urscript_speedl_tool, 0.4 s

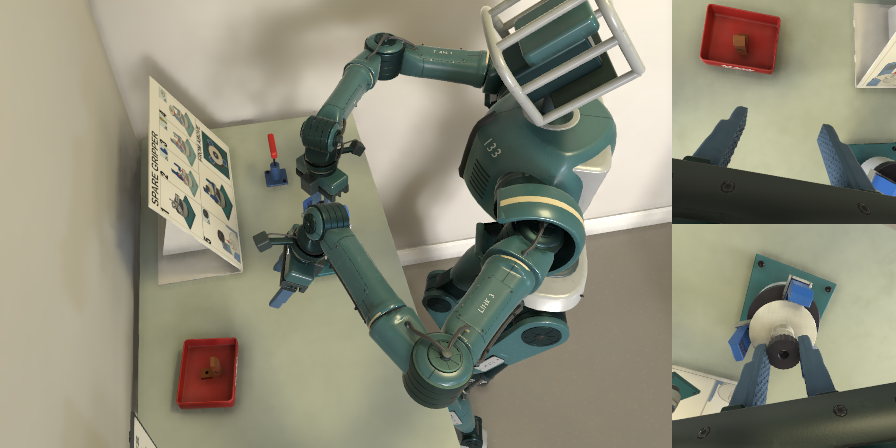R -34 982 862, 0 100 1, 69 1 -73, 29. L -114 951 640, -45 89 1, 3 0 100, 70. Base. Camera 2006, 0 77 64, 100 1 0

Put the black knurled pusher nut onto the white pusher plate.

speedl(in_tool([0.000, -0.001, 0.021, 0.00, 0.00, -0.24]), a=5) # right
rq_move(215) # right
speedl(in_tool([0.000, 0.000, 0.000, 0.00, 0.00, 0.00]), a=5) # left
rq_move(92) # left
set_base([0.000, 0.000, 0.000])
